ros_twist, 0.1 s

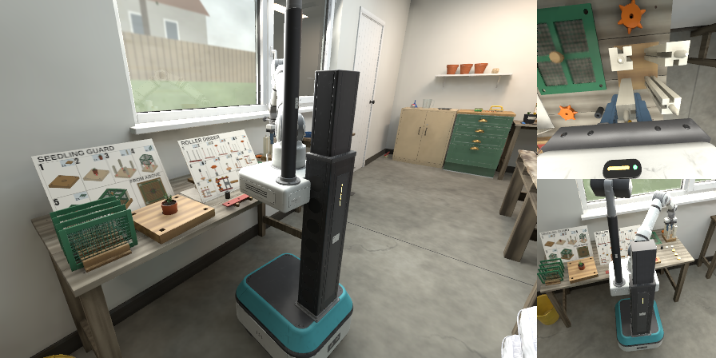R 558 -389 863, 1 0 -100, 13 -99 0, 26. Base. Camera -638 767 1209, 69 -64 -35, -68 -73 0

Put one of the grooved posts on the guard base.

twist: {linear: {x: -0.009, y: 0.015, z: 0.173}, angular: {x: 0.00, y: 0.00, z: 0.00}}
gripper: {position: 0.016}
cmd_vel: {linear: {x: 0.000, y: 0.000}, angular: {z: 0.00}}
